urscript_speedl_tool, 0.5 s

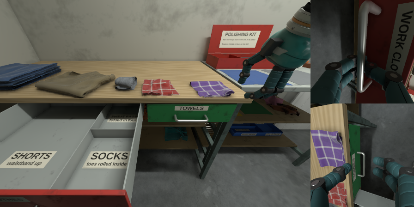R 273 136 301, -2 93 37, 5 37 -93, 40, tips 0 -29 145, 12 28 146, -12 28 147. L -318 337 57, 1 61 79, 0 -79 61, 0, tips 0 2 143, 12 0 145, -12 -1 144. Base. Head 0 33. Camera 1056, 0 55 84, 100 0 0

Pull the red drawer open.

speedl(in_tool([0.000, 0.000, 0.000, 0.00, 0.00, 0.00]), a=5) # right
rq_move(174) # right
set_thumb([0.000, 0.000, 0.000]) # right
set_index([0.000, 0.000, 0.000]) # right
set_middle([0.000, 0.000, 0.000]) # right
speedl(in_tool([0.000, -0.015, -0.019, 0.00, 0.00, 0.00]), a=5) # left
rq_move(255) # left
set_thumb([0.000, 0.000, 0.000]) # left
set_index([0.000, 0.000, 0.000]) # left
set_middle([0.000, 0.000, 0.000]) # left
set_base([0.000, 0.000, 0.000])
set_head([0.00, 0.00])
